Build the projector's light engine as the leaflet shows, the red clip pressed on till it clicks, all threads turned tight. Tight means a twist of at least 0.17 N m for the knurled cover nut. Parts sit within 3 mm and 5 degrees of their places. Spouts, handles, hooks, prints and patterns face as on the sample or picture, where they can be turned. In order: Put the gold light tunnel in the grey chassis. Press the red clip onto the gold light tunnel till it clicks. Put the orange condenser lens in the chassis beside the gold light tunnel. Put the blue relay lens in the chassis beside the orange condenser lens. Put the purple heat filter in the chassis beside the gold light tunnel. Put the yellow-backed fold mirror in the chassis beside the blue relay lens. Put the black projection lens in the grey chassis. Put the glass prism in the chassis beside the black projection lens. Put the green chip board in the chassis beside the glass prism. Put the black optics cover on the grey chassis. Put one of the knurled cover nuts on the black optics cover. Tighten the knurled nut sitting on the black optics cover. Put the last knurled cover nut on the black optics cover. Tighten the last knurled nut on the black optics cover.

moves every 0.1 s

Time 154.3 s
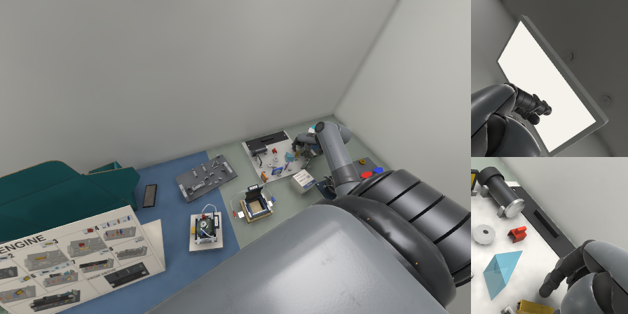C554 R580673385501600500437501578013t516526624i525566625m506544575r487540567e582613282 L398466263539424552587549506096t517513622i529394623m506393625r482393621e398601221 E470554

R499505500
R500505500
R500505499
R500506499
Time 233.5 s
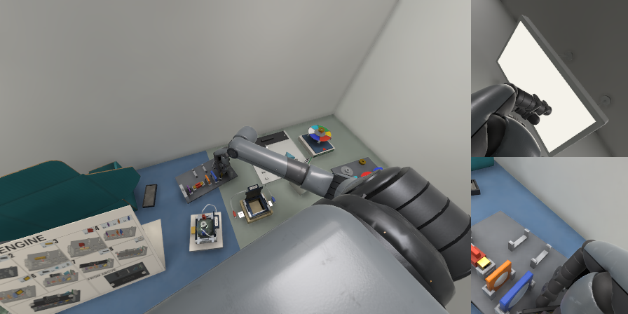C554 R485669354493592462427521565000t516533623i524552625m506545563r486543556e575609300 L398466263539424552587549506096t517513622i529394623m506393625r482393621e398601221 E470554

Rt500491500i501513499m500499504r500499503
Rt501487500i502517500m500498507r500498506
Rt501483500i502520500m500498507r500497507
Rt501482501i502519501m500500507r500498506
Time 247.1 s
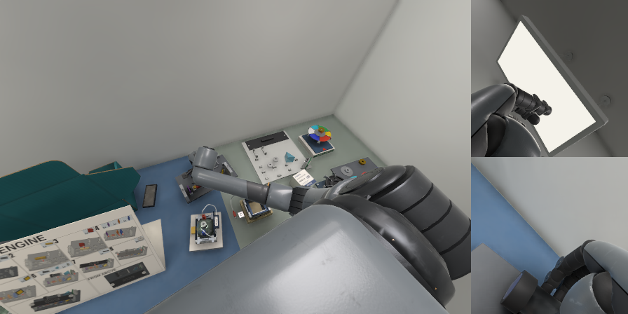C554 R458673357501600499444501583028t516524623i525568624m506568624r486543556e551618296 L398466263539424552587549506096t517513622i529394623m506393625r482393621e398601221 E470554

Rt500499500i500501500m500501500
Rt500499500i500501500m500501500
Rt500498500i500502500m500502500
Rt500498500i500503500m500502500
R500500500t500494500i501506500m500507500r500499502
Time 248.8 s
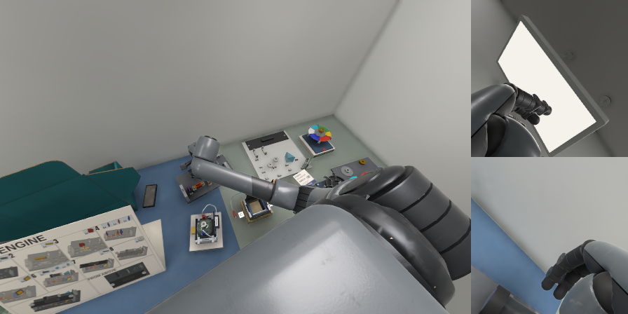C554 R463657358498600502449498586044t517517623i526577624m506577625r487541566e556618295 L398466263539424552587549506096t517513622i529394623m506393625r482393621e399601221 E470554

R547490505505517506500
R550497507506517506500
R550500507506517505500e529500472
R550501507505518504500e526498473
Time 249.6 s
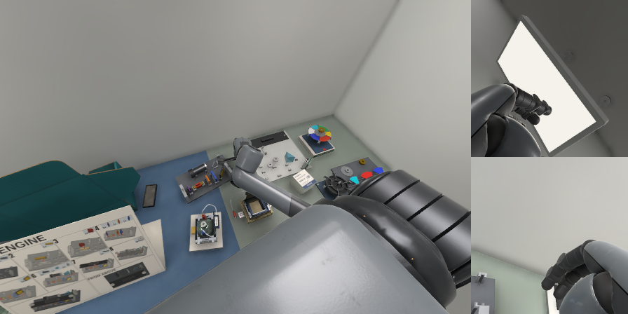C554 R506654365491598519501481598044t517517623i526577624m506577625r487541566e577618272 L398466263539424552587549506096t517513622i529394623m506393625r482393621e398601221 E470554

R553501508500519499500
R553501509498519499500
R552500509497518499500e505498494
R551500509496518499500e504498498
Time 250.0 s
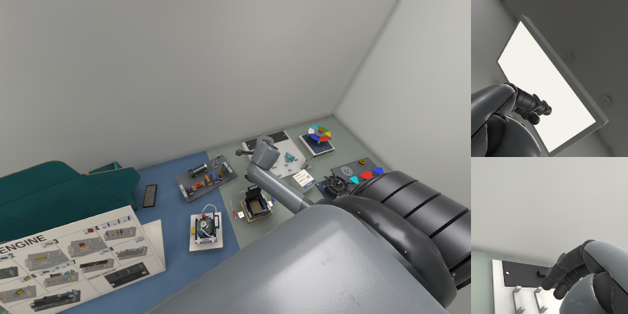C554 R529654369498598519528483594044t517517623i526577624m506577625r487541566e580617266 L398466263539424552587549506096t517513622i529394623m506393625r482393621e399601221 E470554

R550499509494518500500e502499502
R550500509493518500500e500500504
R549500509493517500500e499500508
R547501509493517501500e499500510
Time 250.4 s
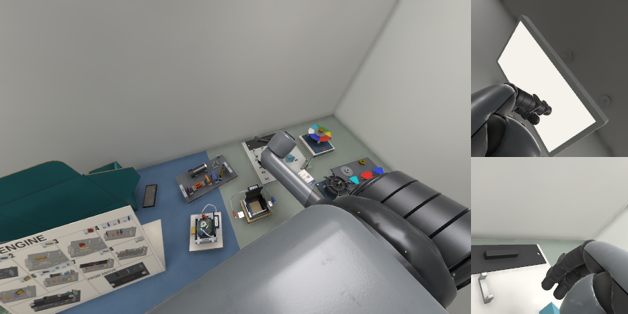C554 R549654372501599511550490586044t517517623i526577624m506577625r487541566e581617268 L398466263539424552587549506096t517513622i529394623m506393625r482393621e398601221 E470554

R540505507493515501500e499500511
R532509506494512501500
R518513504496508500500
R506514501
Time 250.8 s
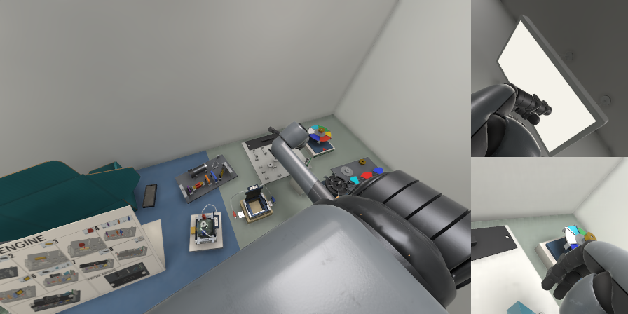C554 R565658375500600500567500574044t517517623i526577624m506577625r487541566e580617272 L398466263539424552587549506096t517513622i529394623m506393625r482393621e398601221 E470554

R500509499500501500500
hold
hold
hold
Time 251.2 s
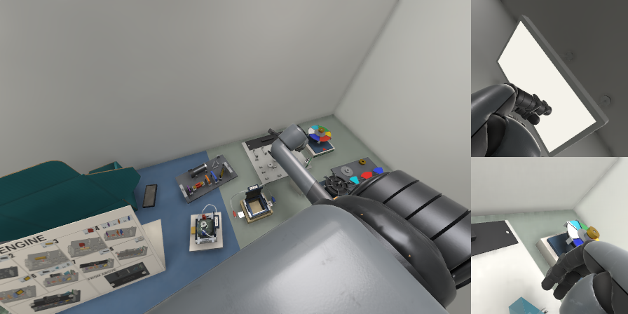C554 R565660375500600500568500574044t517517623i526577624m506577625r487541566e579617271 L398466263539424552587549506096t517513622i529394623m506393625r482393621e399601221 E470554

R500505501t500503500i500498500m500497500
R500509502t500504500m500498500
R500513501t501517497i499492499m500492498r500500498
R500516501t500502500i500497500m500498500r500499500
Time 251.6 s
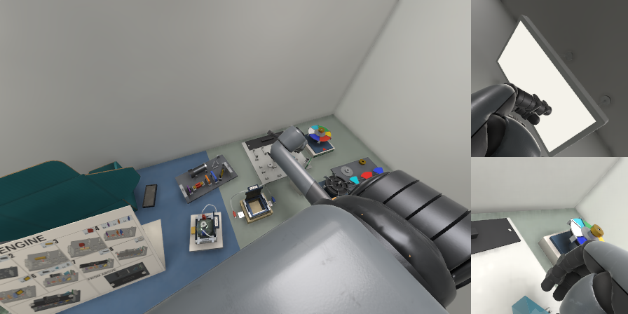C554 R565664375500600500568500574035t517522623i526574624m506574624r487541566e579617271 L398466263539424552587549506096t517513622i529394623m506393625r482393621e399601221 E470554

R500516500t501511498i500494499m500494498r500500499
R500513500t499494501i500501501m500502501r500500501
R500510500r500500501
R500507500t499493501
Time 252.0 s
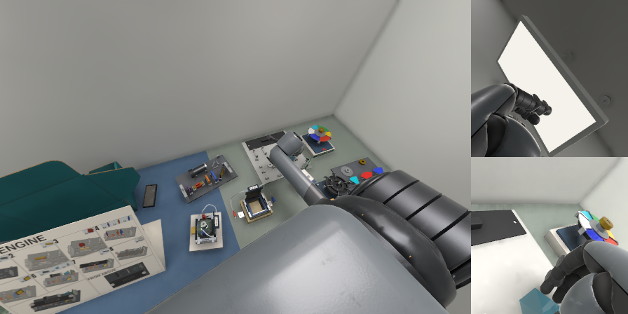C554 R565670375500600500568500574031t517524623i526571625m506572624r487540566e578618271 L398466263539424552587549506096t517513622i529394623m506393625r482393621e399601221 E470554

Ri500501500
R500501500
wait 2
Rt500503500i500497500m500497500
Rt500505500i500495500m500495500
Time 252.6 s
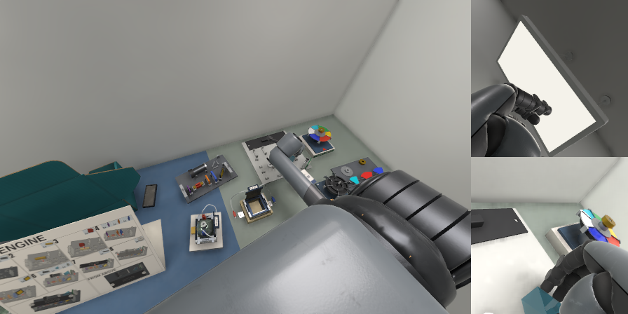C554 R565671375500600500568500574034t517521623i526572625m506572625r487540567e577618271 L398466263539424552587549506096t517513622i529394623m506393625r482393621e399601221 E470554

hold
Rt500504500i500495500m500495500
Rt500503500i500495500m500495500
Rt500503500i500495500m500495500
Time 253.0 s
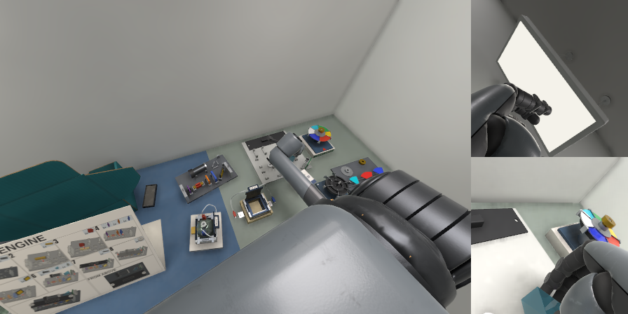C554 R565671375500600500568500574023t517526623i525566625m506566625r487540567e577618271 L398466263539424552587549506096t517513622i529394623m506393625r482393621e399601221 E470554

Rt500499500i500499500m500498500
Rt501505499i500498499m500498499r500500499
Rt501511497i500495498m500496498r500500497
Rt502516496i499493498m500494497
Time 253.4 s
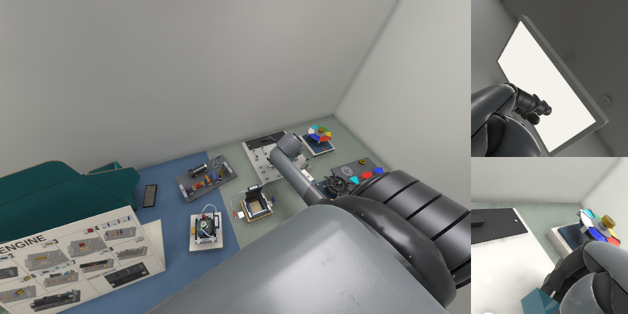C554 R565671375500600500568500574021t517527623i525564624m506565624r487540565e577618271 L398466263539424552587549506096t517513622i529394623m506393625r482393621e399601221 E470554

Rr500500497
Ri499492498m500493497r500500497
Rt501514496r500500497
Rt501509498i500495499m500495499r500500497
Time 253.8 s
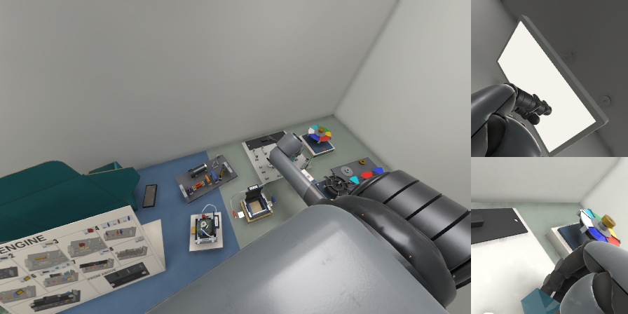C554 R565671375500600500568500574019t517528623i525563624m506565624r487540561e577618271 L398466263539424552587549506096t517513622i529394623m506393625r482393621e398601221 E470554

Rr500500497
hold
Rr500501497
hold
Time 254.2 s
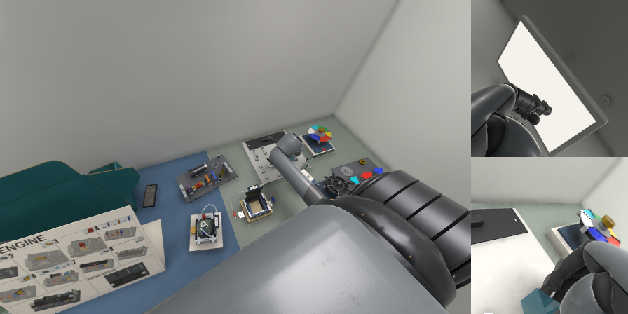C554 R565671375500600500568500574020t517528623i525564625m506565625r487540559e577618271 L398466263539424552587549506096t517513622i529394623m506393625r482393621e399601221 E470554

hold
R500491500m500495498r500501499
R499480500
R497470500500499500500e506497503
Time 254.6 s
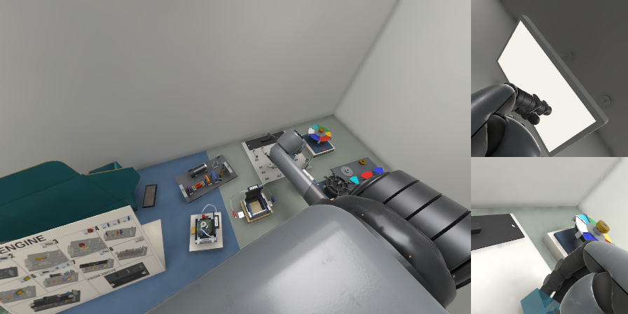C554 R565667375500600500567500574020t517528623i525564625m506565625r487542557e578618271 L398466263539424552587549506096t517513622i529394623m506393625r482393621e398601221 E470554

R493466499500496500500t501511498m500494498r500501500e508496504
R485471499500490500500t501512497i500494498m500494497
R478480498500484500500t501514496i500493498m500493497
R474488497499481499500
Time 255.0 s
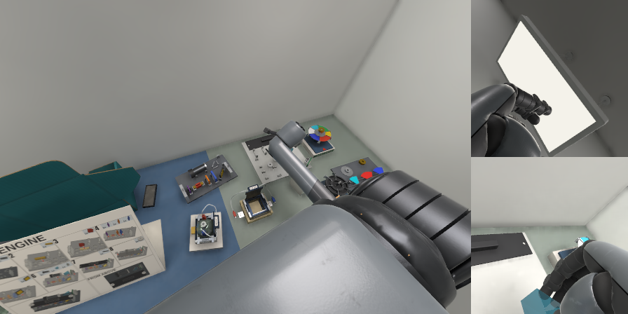C554 R557654375500600500553500585019t516528623i525563624m506564624r486543557e581616272 L398466263539424552587549506096t517513622i529394623m506393625r482393621e398601221 E470554

R473493497499481500500t501514496
R472496498500481500500
R471498498500481500500
R471498497500482501500
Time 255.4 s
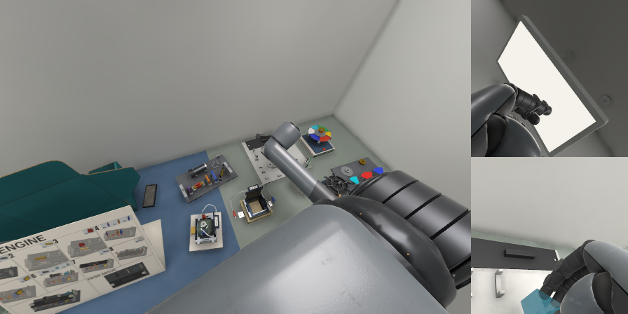C554 R545652373501600500527500596019t516528623i525563624m506565624r486543557e584615272 L398466263539424552587549506096t517513622i529394623m506393625r482393621e398601221 E470554

R471498497500481501500e507495505
R471498497500481500500e508494508
R471498497500481500500
R471498497500481500500
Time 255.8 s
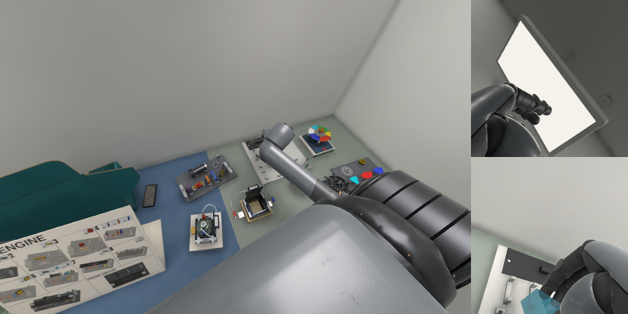C554 R534652372501600500503500600019t516528623i525563624m506565624r486543557e586613275 L398466263539424552587549506096t517513622i529394623m506393625r482393621e398601221 E470554

R471498497500481501500
R471497498500481501500
R471497498499481500500
R471498497499482500500
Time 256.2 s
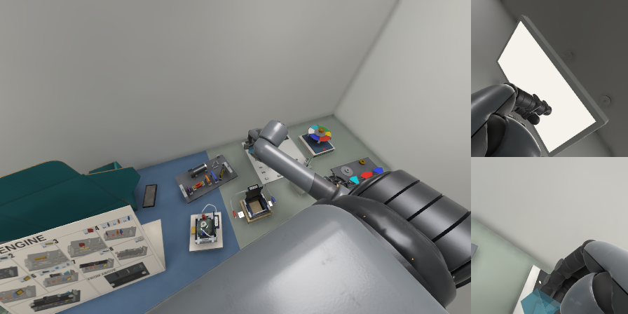C554 R519651371501600500471501596019t516528623i525563624m506565624r486543557e587611281 L398466263539424552587549506096t517513622i529394623m506393625r482393621e398601221 E470554

R471498497500482501500
R472498497500481500500
R471498497500481500500
R471497498500481500500
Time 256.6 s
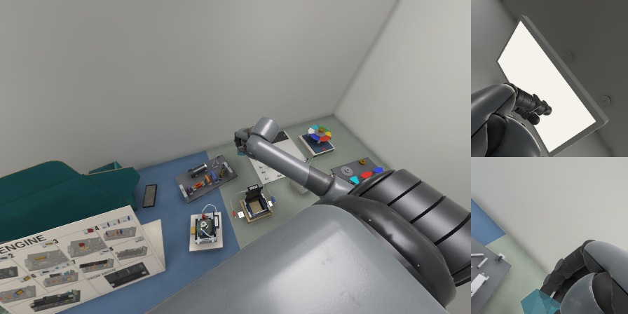C554 R507650369501600500445500583019t516528623i525563624m506565624r486543557e586609288 L398466263539424552587549506096t517513622i529394623m506393625r482393621e398601221 E470554

R471498498500481501500
R472498497500481501500
R472498497499482500500
R471497498500482500500t503514496
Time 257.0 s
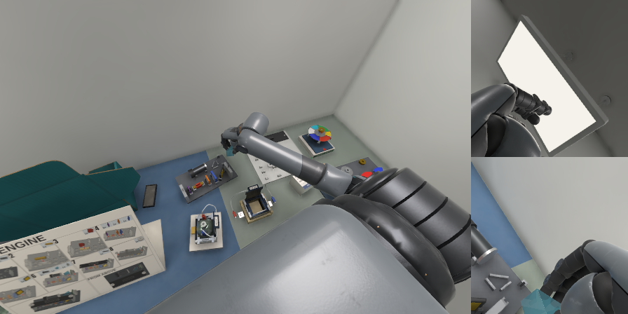C554 R494649368501600500424501565019t516528623i525563624m506565624r486543557e584607297 L398466263539424552587549506096t517513622i529394623m506393625r482393621e398601221 E470554

R471499497500481500500
R471501497500481500500
R472503498499481501500
R475509498499481501500
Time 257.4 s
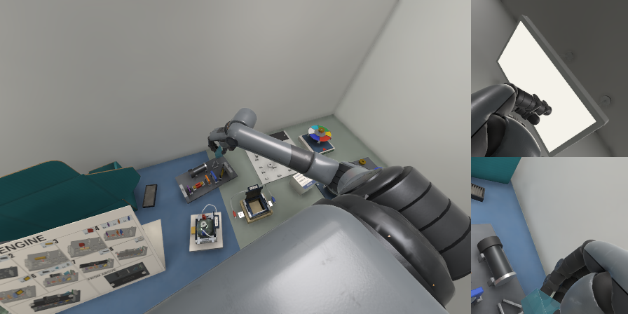C554 R482651367500600500408500540019t517529623i525563625m506565624r486543557e578604306 L398466263539424552587549506096t517513622i529394623m506393625r482393621e399601221 E470554

R479515498500482500500
R487520498500485500500
R495522499500489500500
R500520500500494501500
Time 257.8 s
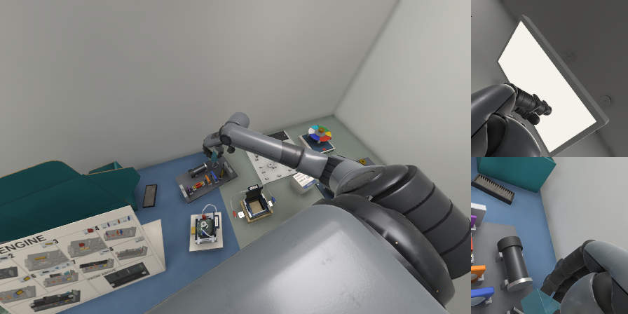C554 R477660366501600500402501521019t517529623i525563625m506565624r486543557e572603311 L398466263539424552587549506096t517513622i529394623m506393625r482393621e399601221 E470554

R501516500t501512497i500494499m500494498
R501509499500500500500t501510498i500495499
Rt501509498m500495498
R500500500
R500500500
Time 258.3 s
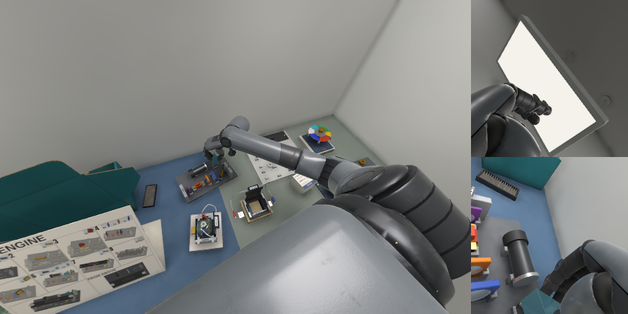C554 R477663366501600500402501520020t517528623i525564625m506565624r486543557e571604311 L398466263539424552587549506096t517513622i529394623m506393625r482393621e399601221 E470554

hold
R500501499499502501500
R499502499498503501500
R499503499498504501500
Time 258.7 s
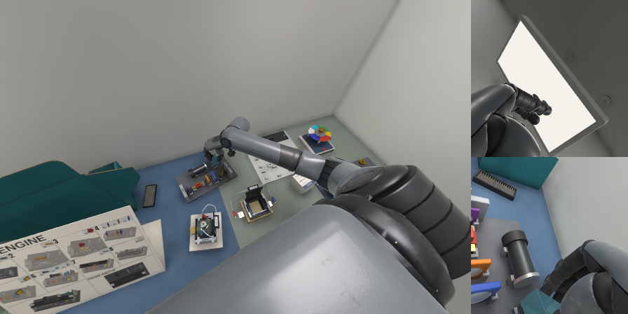C554 R477664366500600498403500522020t517528623i525564625m506565624r486543557e571604310 L398466263539424552587549506096t517513622i529394623m506393625r482393621e398601221 E470554

R499503500499504501500
R500504500
R500504500
R500505500
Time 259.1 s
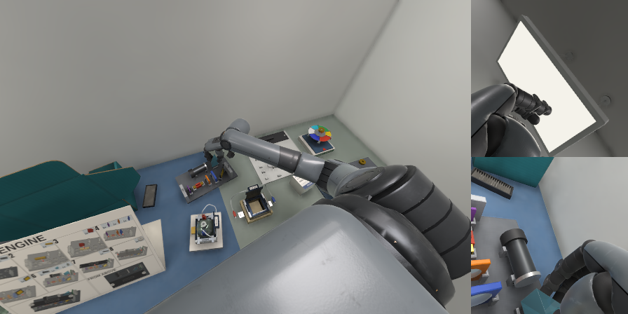C554 R477666366499600497403499526020t517528623i525564625m506565624r486543557e571605309 L398466263539424552587549506096t517513622i529394623m506393625r482393621e398601221 E470554

R500505500
R500505500
R500505500
R500505499t501511497m500494498
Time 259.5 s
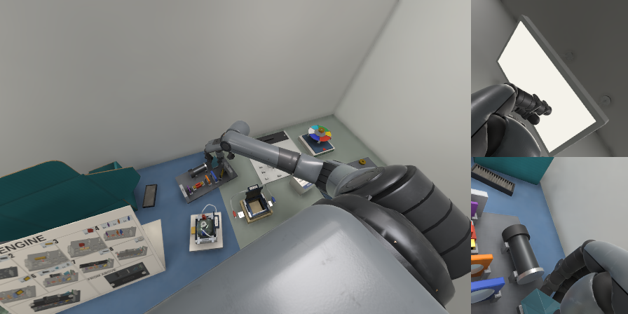C554 R477668366499600497403500526020t517528623i525564625m506565624r486543557e570606309 L398466263539424552587549506096t517513622i529394623m506393625r482393621e399601221 E470554

R500504499t501513497i500494498
R500505500t501515496i500493498m500493498
R500505500m500493497
R500504500
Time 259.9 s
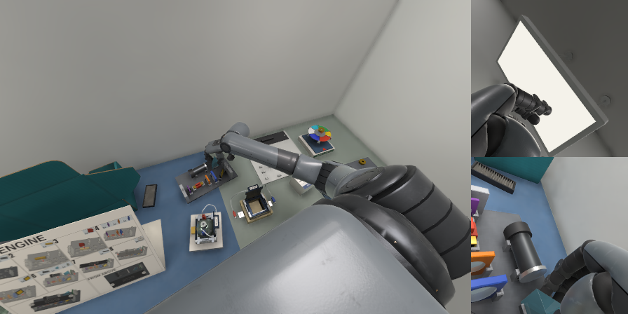C554 R476670366498600498403499526019t516528623i525563625m506564624r486543557e569606309 L398466263539424552587549506096t517513622i529394623m506393625r482393621e398601221 E470554

R500500500
hold
hold
hold
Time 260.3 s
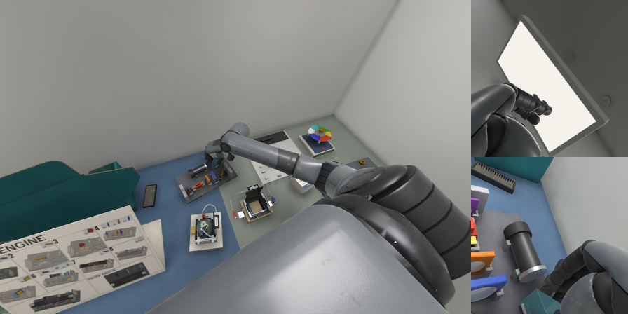C554 R477669366499600497403499526019t516528623i525563625m506564624r486543557e570606309 L398466263539424552587549506096t517513622i529394623m506393625r482393621e399601221 E470554

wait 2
Rt501509498i500496499m500496499
R500500500t500501500i500499500m500499500
Rt500499500i500501500m500501500
Rt500499500i500502500m500502500
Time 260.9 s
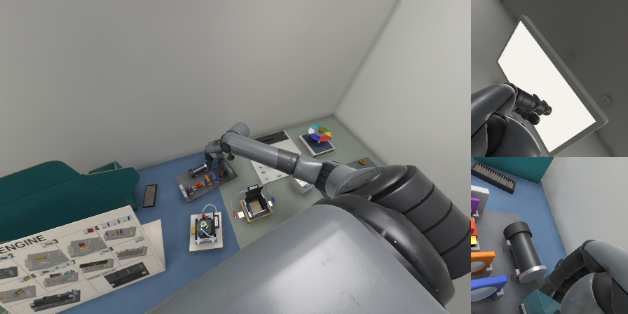C554 R477669366499600497403499526022t516526624i525564625m506565625r486543557e570606309 L398466263539424552587549506096t517513622i529394623m506393625r482393621e398601221 E470554

Rt500499500i500502500m500502500
Rt500498500i500503500m500503500
Rt500495500i501506500m500504500r500499503
Rm500504500r500498506
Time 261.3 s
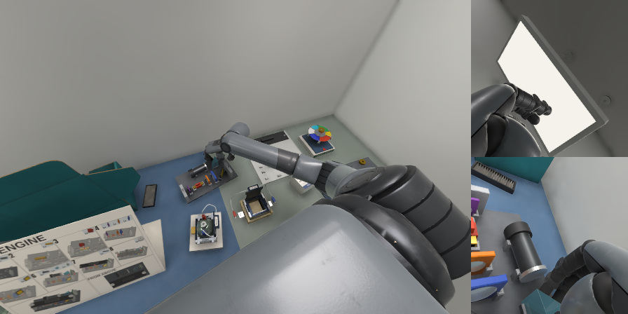C554 R477670366499600497403499526029t516523624i525568625m506569624r487542558e570606309 L398466263539424552587549506096t517513622i529394623m506393625r482393621e398601221 E470554

Rt501498500r500497507
Rr500499506
R500499500r500500504
R500498500
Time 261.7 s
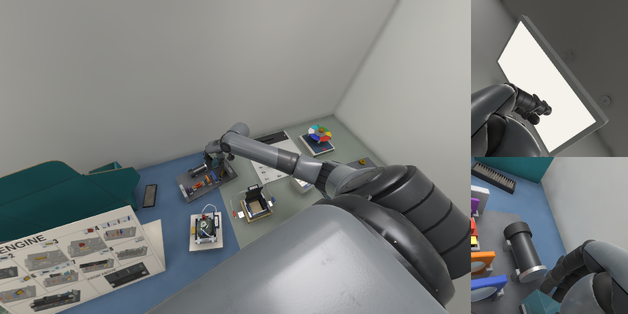C554 R477669366499600497403499526032t517522624i526571625m506571625r487540565e570606309 L398466263539424552587549506096t517513622i529394623m506393625r482393621e398601221 E470554

R500494500r500500502
R500486500
R503478500
R508470499501499500500
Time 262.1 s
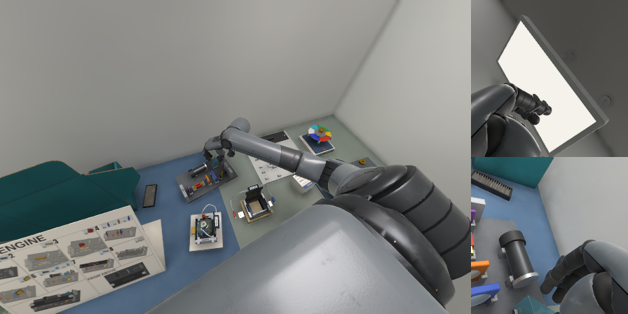C554 R477664366499600497403499526032t517522624i526571625m506571625r487540567e572605309 L398466263539424552587549506096t517513622i529394623m506393625r482393621e399601221 E470554

R519469500503497499500
R536478500506491498500
R549489500508487497500
R553496499508485498500
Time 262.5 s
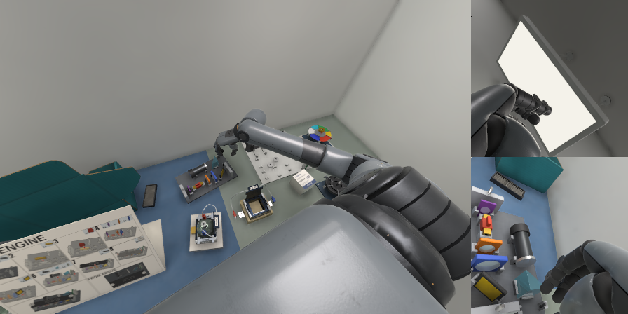C554 R494654366501600508401500512032t517522624i526571625m506571625r487540567e585598308 L398466263539424552587549506096t517513622i529394623m506393625r482393621e399601221 E470554

R554500500508485498500
R554501500507485499500
R554501500506485499500
R554500501505485500500
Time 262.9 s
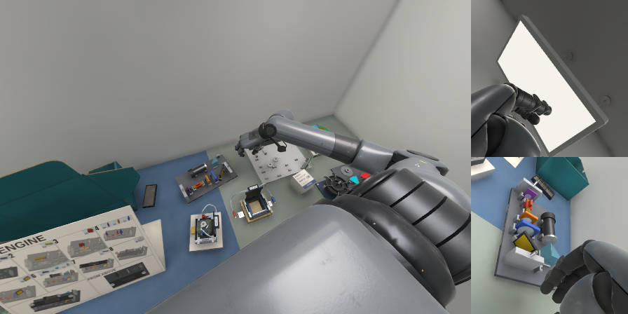C554 R517654367499598519401501489032t517522624i526571625m506571625r487540567e600586302 L398466263539424552587549506096t517513622i529394623m506393625r482393621e398601221 E470554

R554501501503485500500
R554501502501485499500e514486489
R554501502500485499500
R554501502498486499500
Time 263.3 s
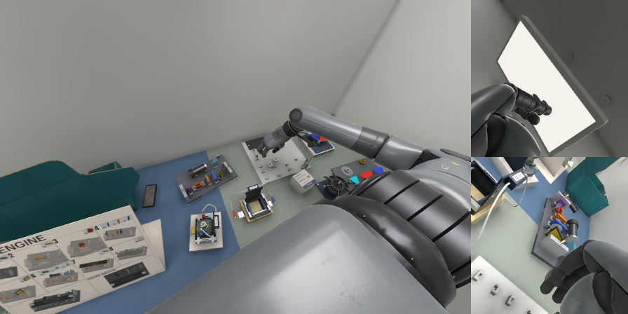C554 R541654368495598520405501468032t517522624i526571625m506571625r487540567e607579297 L398466263539424552587549506096t517513622i529394623m506393625r482393621e398601221 E470554

R555500502496486499500
R554500502494485498500
R554501503493485497500
R554501503493485496500
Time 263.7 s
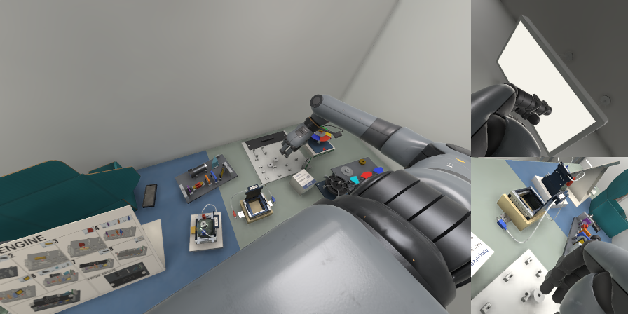C554 R564654369493599512415500448032t517522624i526571625m506571625r487540567e607577299 L398466263539424552587549506096t517513622i529394623m506393625r482393621e398601221 E470554

R551501503492486495500
R545501502493488495500
R536502502494490495500
R524505501496493496500
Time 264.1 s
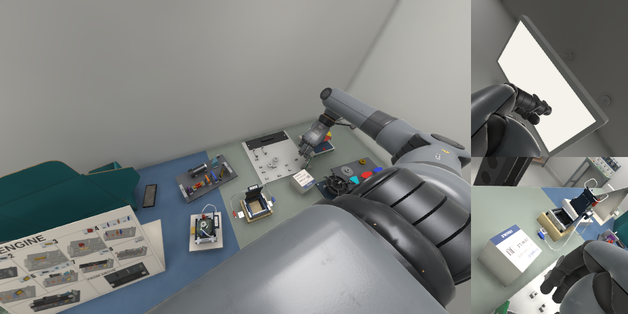C554 R582655370498600502425499434032t517522624i526571625m506571625r487540567e603577305 L398466263539424552587549506096t517513622i529394623m506393625r482393621e398601221 E470554

R513506500497495497500
R505504500
hold
hold
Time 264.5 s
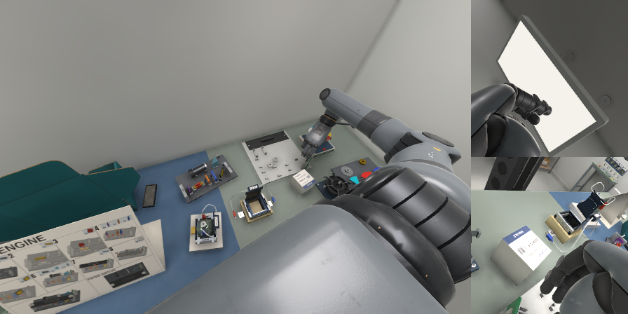C554 R584656370499600500427499432032t517522624i526571625m506571625r487540567e601578308 L398466263539424552587549506096t517513622i529394623m506393625r482393621e398601221 E470554

hold
Rt499497501i500504501m500498499
Rt499488502i501514502m500486490
Rt499476501i502525501m500478475
Rt500470498i502526499m500476458
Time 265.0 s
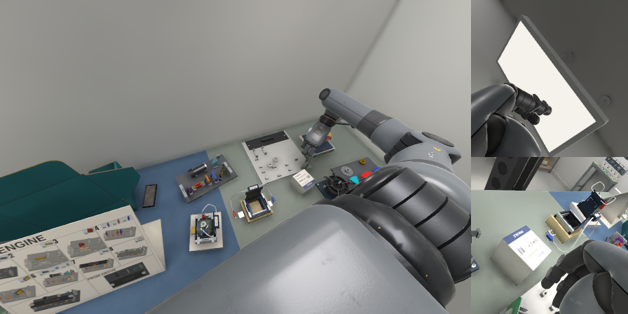C554 R584656370500600500427500432043t516511626i527584627m506558614r487540567e601578308 L398466263539424552587549506096t517513622i529394623m506393625r482393621e398601221 E470554

Rt501476496i502521497m500486466
Rm500497479
Rm500498492
Rm500499494
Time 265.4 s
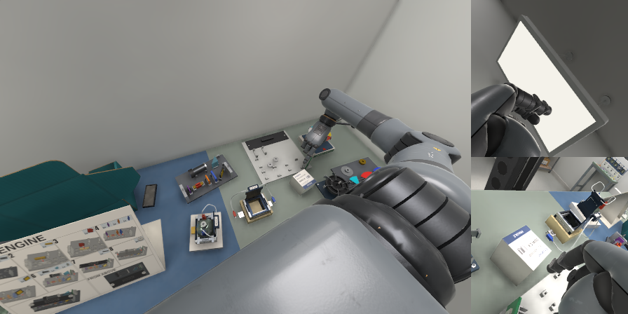C554 R584656370500600500427500432070t517488622i529605624m506545579r487540567e601578308 L398466263539424552587549506096t517513622i529394623m506393625r482393621e398601221 E470554

Rm500499496
Rt500499500
hold
hold
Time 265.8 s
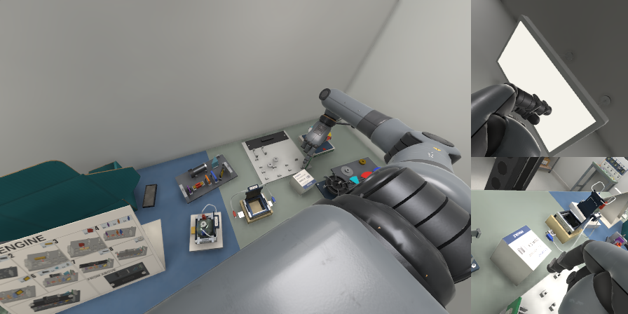C554 R584656370500600500427500432071t517487622i529605624m506544575r487540567e601578308 L398466263539424552587549506096t517513622i529394623m506393625r482393621e398601221 E470554

hold
R500504500t500502501i500498501
R500508500t500507502i499493501
R499511500t500511502i499489501
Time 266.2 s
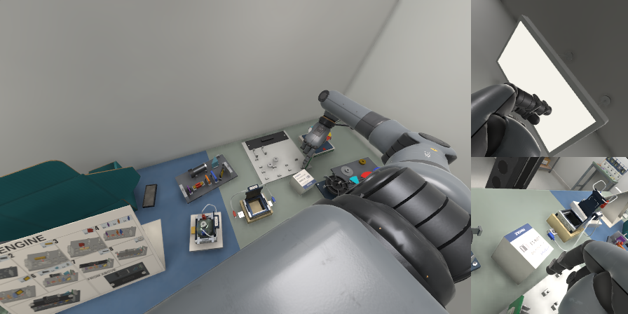C554 R584658370500600500427500432065t517491623i528600625m506544575r487540567e600579308 L398466263539424552587549506096t517513622i529394623m506393625r482393621e398601221 E470554

R499513500t500510501i499488500
R500514500500499499500t500512500i499489500
R500514500t500510500i499489500
R499514500t500511500i499488500
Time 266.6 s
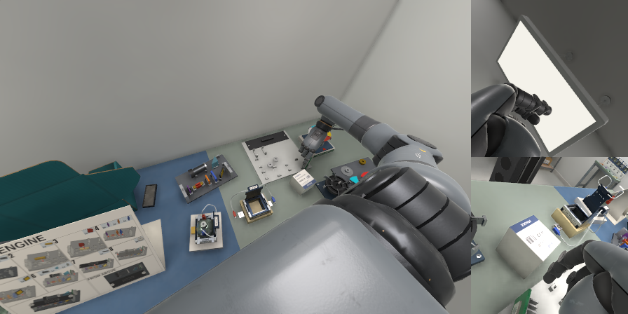C554 R584665370500600500428500431044t517505624i527585625m506544575r487540567e597582309 L398466263539424552587549506096t517513622i529394623m506393625r482393621e398601221 E470554

R500514500t500512500i499489500
R500512500t500504500i500497500
R500511500t501517498i499485497m500500498r500500498
R501508500t500501500i500498500m500501500r500499500
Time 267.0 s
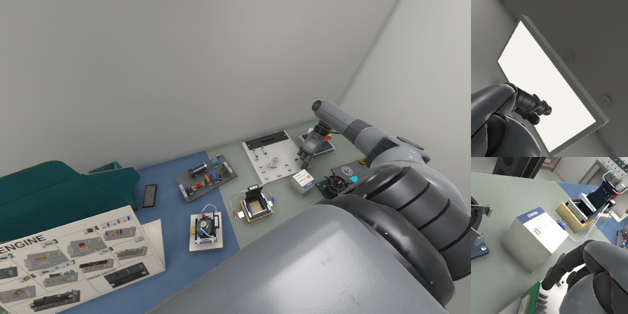C554 R584670370500600500428500431024t517517623i526573624m506544574r487540566e594585311 L398466263539424552587549506096t517513622i529394623m506393625r482393621e398601221 E470554

R500505500t500501500m500500501r500500501
R500503500t499497500m500500501r500500501
hold
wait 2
Rt500503500i500497500
